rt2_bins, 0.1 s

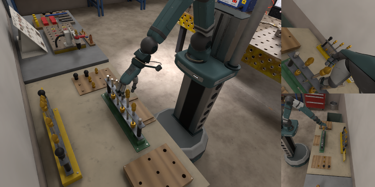R 567 53 252, 4 -3 -100, 99 12 4, 42, tips 15 18 124, 24 75 125, 7 75 125. Base. Camera 881 586 837, -43 -59 -69, -83 55 5

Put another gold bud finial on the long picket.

0 128 126 135 128 128 126 141 128 128 128 128 128 128 128 128 128 128 128 128
